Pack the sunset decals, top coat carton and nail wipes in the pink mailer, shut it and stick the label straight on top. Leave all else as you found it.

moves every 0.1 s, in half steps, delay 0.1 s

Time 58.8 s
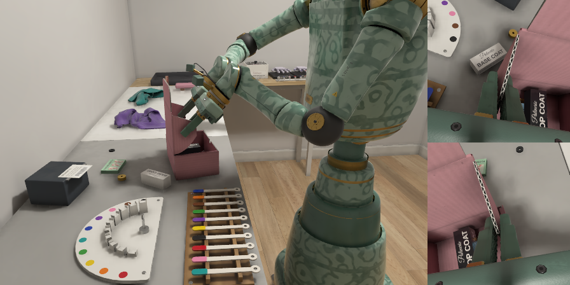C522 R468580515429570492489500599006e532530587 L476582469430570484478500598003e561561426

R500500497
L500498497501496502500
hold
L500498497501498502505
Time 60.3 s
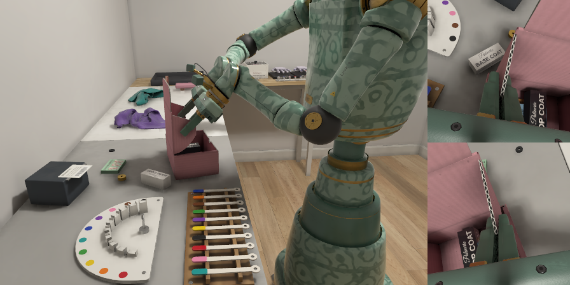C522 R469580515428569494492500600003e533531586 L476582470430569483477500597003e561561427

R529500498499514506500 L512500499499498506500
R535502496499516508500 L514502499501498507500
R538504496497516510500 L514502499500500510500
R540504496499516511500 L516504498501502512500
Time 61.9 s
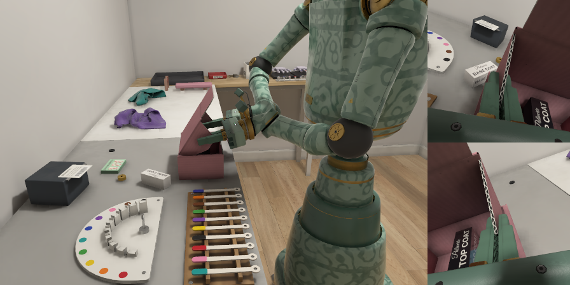C522 R488589514402518504505505600003e546551578 L487588470402518488487495599003e573564414

R502506503501492512500 L504508499496506511500
L502506499498502504500
hold
R503498500
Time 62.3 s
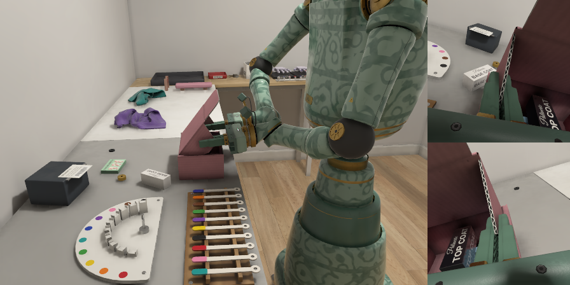C522 R489590515401511500501503600003e546551579 L488589470401511492491498600003e572563412

L500502500
L500502500500500500517
hold
hold
hold
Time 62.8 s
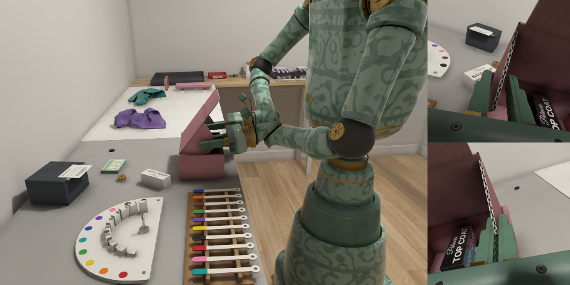C522 R489590515401512500500504600002e546551579 L488590470401511492492498600020e572563412

L503498500
L513498500
L527496502
L548494503
L565490502499502498497
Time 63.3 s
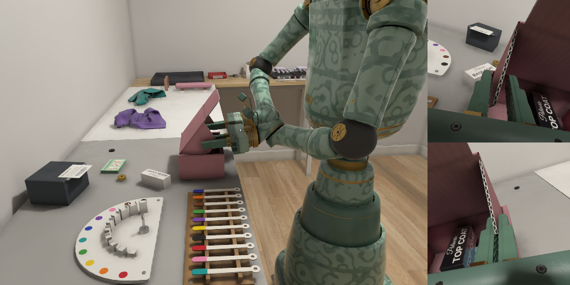C522 R489590515401512500500504600002e546551579 L490589470401511492491498600020e574563412

L574488498498506491500
L569480492498512484494
L541468478497516477500
L508456468498518471497e485456425
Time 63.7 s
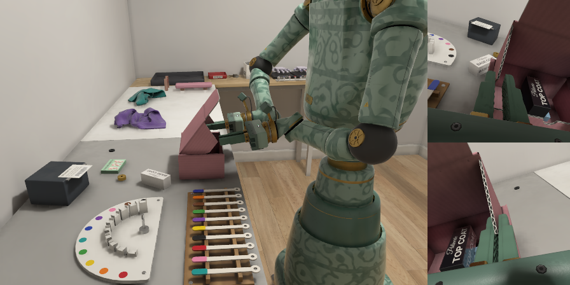C522 R489590515401512500500504600002e546551579 L506586469402519498497499600011e582562401

L470446468499518470500
L445440472502518473500
L432440484502518476500
L433442499500518477497
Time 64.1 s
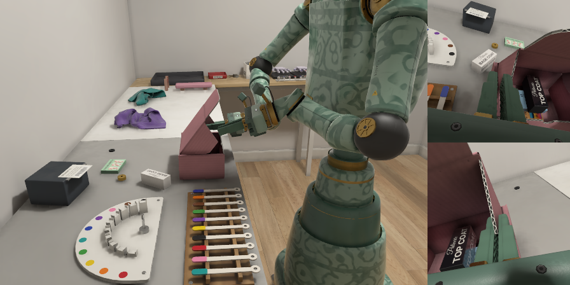C522 R489590515401512500500503600002e546551579 L500577463407537508508499600006e576553391

L442446517496522475500
L454450536495524474500
L469454557491528472500
L484460574488530471500
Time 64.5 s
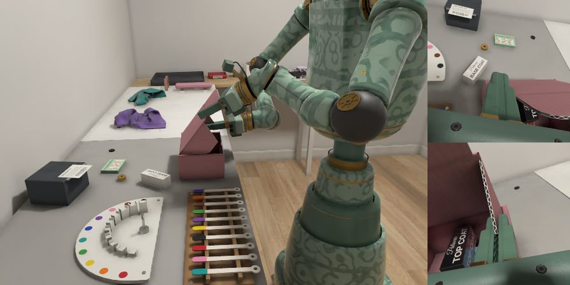C522 R489590515401512500500503600002e546551579 L487564467419555521524498597000e557541390

L502468587487532470500
L520480594484532469500
L534494583485530474500
L543508565490524480500
